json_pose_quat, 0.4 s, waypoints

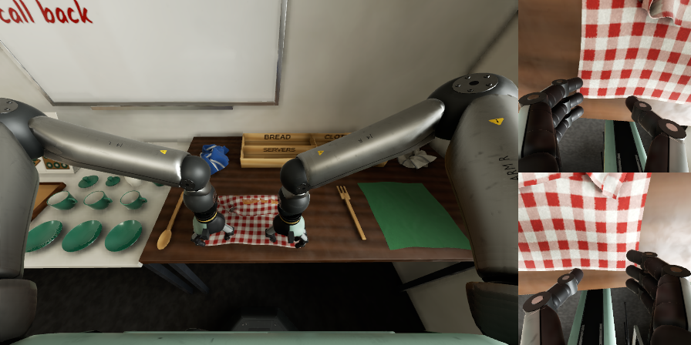R 382 -89 38, 0 -3 -100, 1 -100 3, 59, tips 0 -39 145, 23 38 146, 0 37 147, -23 38 146. L 388 151 37, 0 2 -100, 0 -100 -2, 58, tips 0 38 145, 23 -38 146, 0 -37 147, -23 -37 146. Base. Head 0 46. Camera 136 1 616, 69 0 -72, 0 -100 0
{"right": {"position": [0.382, -0.089, 0.038], "rotation": [0.013, 1.000, 0.006, -0.001], "gripper": 0.059, "thumb": [0.000, -0.039, 0.145], "index": [0.023, 0.038, 0.146], "middle": [0.000, 0.037, 0.147], "ring": [-0.023, 0.038, 0.146]}, "left": {"position": [0.388, 0.151, 0.037], "rotation": [0.012, -1.000, -0.002, -0.001], "gripper": 0.058, "thumb": [0.000, 0.038, 0.145], "index": [0.023, -0.038, 0.146], "middle": [0.000, -0.037, 0.147], "ring": [-0.023, -0.037, 0.146]}, "base": [0.000, 0.000, 0.000], "head": [0.000, 0.799]}

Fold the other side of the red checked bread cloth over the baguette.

{"right": {"position": [0.382, -0.089, 0.019], "thumb": [0.000, -0.040, 0.145], "index": [0.023, 0.037, 0.146], "middle": [0.000, 0.037, 0.146], "ring": [-0.023, 0.037, 0.146]}, "left": {"position": [0.388, 0.152, 0.018], "thumb": [0.000, 0.039, 0.145], "index": [0.023, -0.038, 0.147], "ring": [-0.023, -0.038, 0.147]}}
